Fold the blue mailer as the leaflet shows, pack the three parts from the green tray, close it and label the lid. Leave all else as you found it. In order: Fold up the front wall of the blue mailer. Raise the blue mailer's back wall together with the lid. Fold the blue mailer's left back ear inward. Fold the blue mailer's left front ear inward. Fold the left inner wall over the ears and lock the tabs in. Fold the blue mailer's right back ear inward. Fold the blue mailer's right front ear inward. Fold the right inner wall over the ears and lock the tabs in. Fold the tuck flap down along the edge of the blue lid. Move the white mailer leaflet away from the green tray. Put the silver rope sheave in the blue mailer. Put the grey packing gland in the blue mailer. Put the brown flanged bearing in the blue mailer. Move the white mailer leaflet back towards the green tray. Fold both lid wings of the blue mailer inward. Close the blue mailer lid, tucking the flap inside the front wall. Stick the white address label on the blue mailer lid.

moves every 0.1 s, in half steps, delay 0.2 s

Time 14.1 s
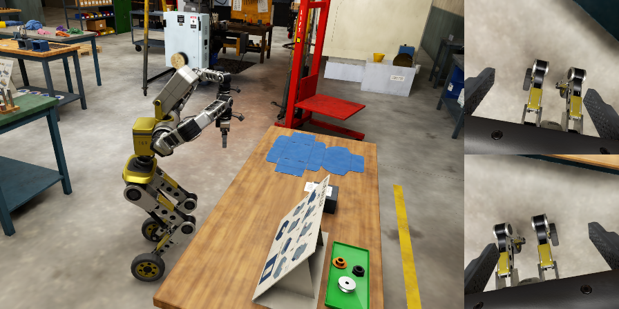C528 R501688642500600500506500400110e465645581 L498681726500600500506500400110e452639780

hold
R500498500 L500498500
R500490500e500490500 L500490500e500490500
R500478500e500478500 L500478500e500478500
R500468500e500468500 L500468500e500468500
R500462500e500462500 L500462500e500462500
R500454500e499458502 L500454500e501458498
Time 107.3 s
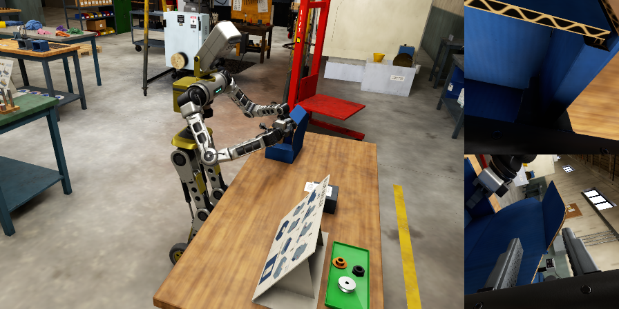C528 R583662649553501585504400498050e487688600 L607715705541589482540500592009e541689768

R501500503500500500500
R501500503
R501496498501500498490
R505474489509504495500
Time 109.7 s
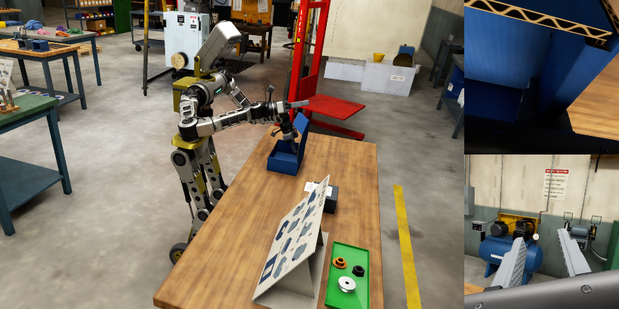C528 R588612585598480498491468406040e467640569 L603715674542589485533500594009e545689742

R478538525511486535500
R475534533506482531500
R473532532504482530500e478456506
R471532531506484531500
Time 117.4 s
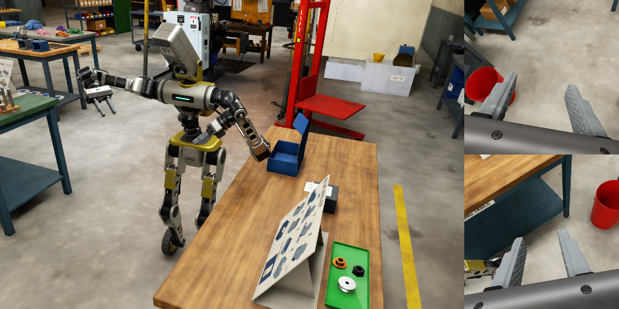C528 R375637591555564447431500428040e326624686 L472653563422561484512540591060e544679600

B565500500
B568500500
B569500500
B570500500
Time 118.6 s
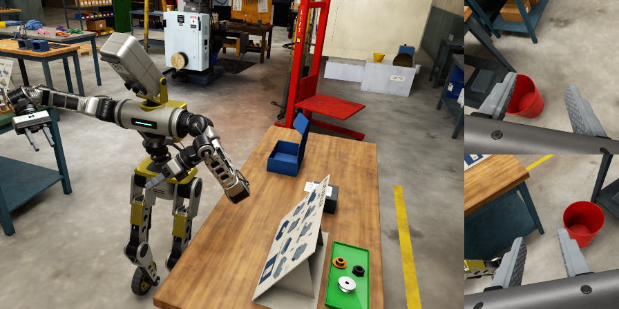C528 R347637507555564447431500428040e298624603 L443653479422561484513540591060e516679516

B545500499
B539500500
B533500500
B526500500
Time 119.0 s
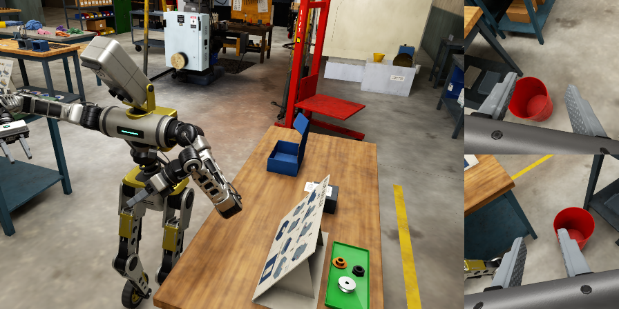C528 R339637486555564447431500428040e290624581 L436653457422561485513540591060e508679494

B519500500
B512500500
hold
B501500506
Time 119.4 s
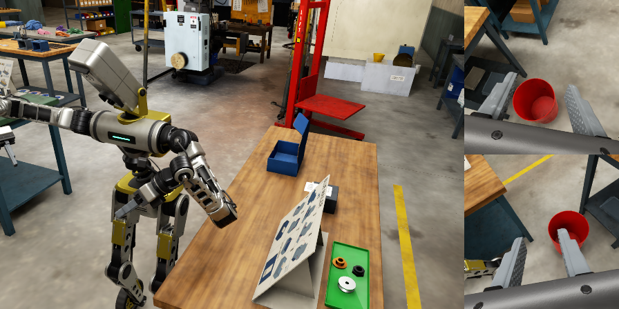C528 R335637474555564447431500428040e286624569 L432653445422561485513539591060e504679483

B500500518
B500500531
R502502496 L503502499 B500500543
R503500499500498500500 B500500554
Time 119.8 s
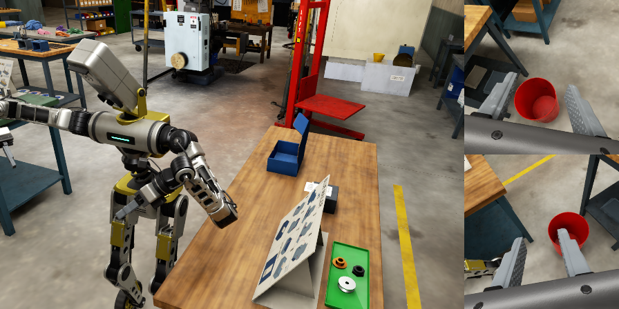C528 R337637471557564448432500426040e286624565 L434653445423561483511540591060e506679483

R503500499 L502500501 B500500563
B500500569
B500500572
B500500573
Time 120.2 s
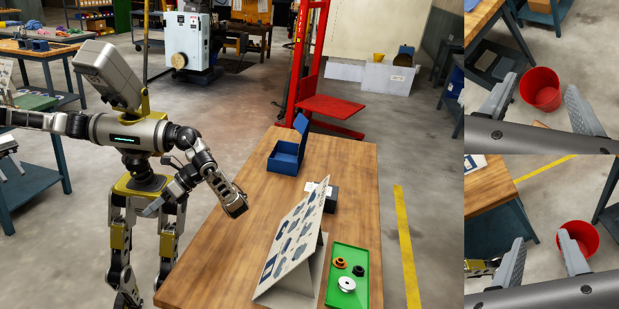C528 R352637459564564458446500416040e286624544 L452653449426561471496540592060e516679499

B500500571
B500500567
B500500561
B500500552
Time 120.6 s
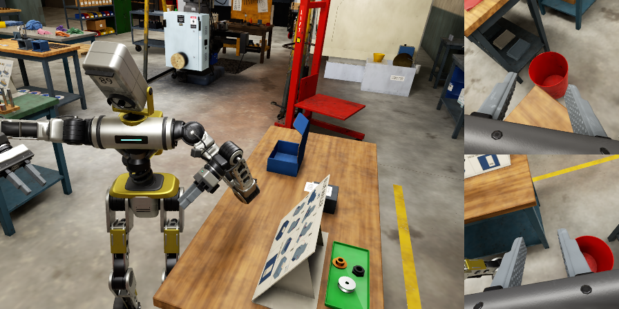C528 R375637448572564474466500406040e292624515 L475653460435561455476540589060e527679523

B500500541
B500500529
B500500516
R496500500 L498500499
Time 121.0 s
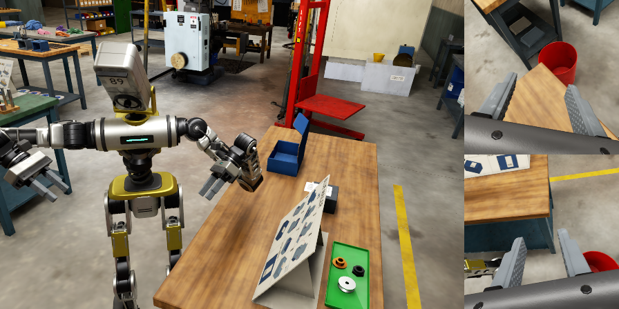C528 R394637442575564486482500402040e301624495 L490653471443561445461540583060e531679541

hold
hold
hold
hold
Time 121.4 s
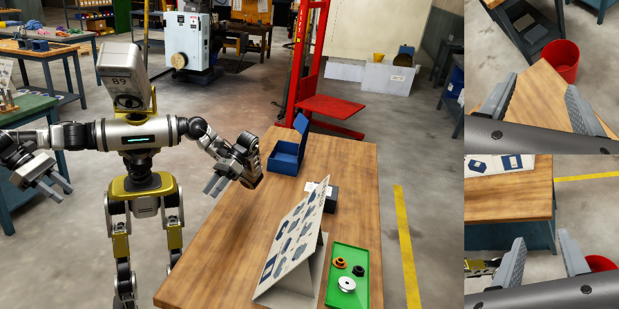C528 R397637442576564488485500401040e302624492 L492653473445561443459540582060e531679545

L519504511499494506500
L544506524498486514500
L574512539498478525500
L600516551499470532500e461550568
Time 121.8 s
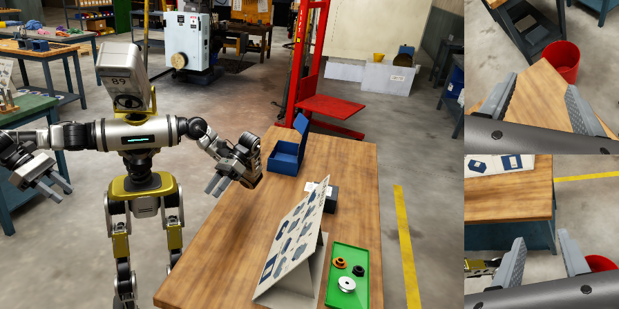C528 R396637442576564488485500401040e302624492 L497654475445558440453538580060e530681550

L613518556499466537500e459544569
L617520558498464539500e466526577
L619520561498464539500e471518561
L619518561498464539500
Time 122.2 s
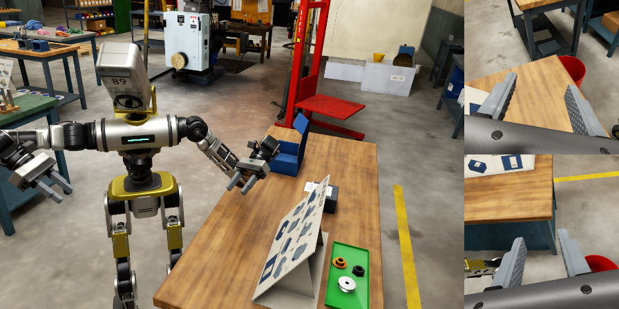C528 R397637442576564488485500401040e302624492 L517657486447544428430525567060e524689561

L618520559498464539500
L620520560499464537500
L622520560499464537500
L622520560498464539500
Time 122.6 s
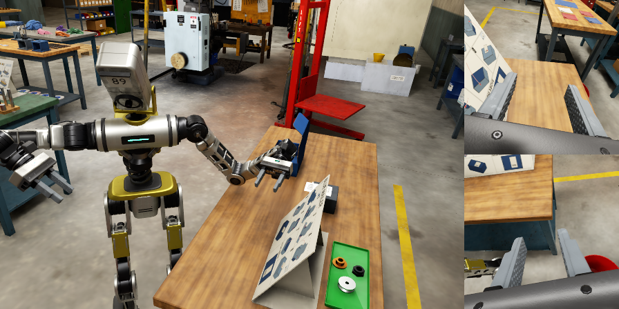C528 R397637442576564488485500401040e302624492 L544661499458528414410502544060e518692572

L622520560498464539500
L624520561498464539500
L622522560498464539500
L617522558497464536500
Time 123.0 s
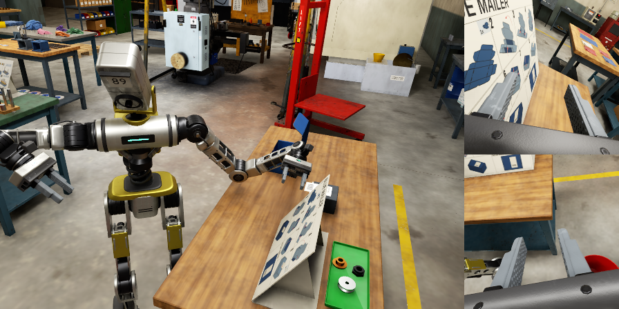C528 R397637442576564488485500401040e302624492 L571665513476517404405475519060e520690575

L592516545499472528500
L560510528501482518500
L530506511500490509500
L510502502
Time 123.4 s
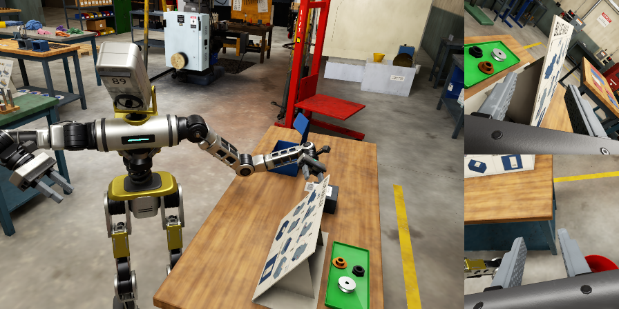C528 R397637442576564488485500401040e302624492 L593669525495512401412453499060e526684577

hold
hold
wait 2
Le498494519
Le498488534
